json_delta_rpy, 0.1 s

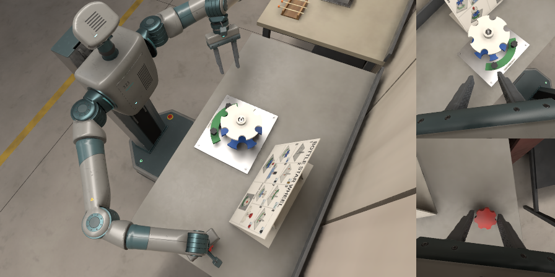R 694 -443 29, 0 0 -100, -39 -92 0, 61. L 459 235 279, 30 -25 -92, -64 -77 -1, 62. Base. Camera 834 -398 1204, -29 30 -91, 87 49 -12

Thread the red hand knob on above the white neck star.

{"right": {"grip": 0.08}}
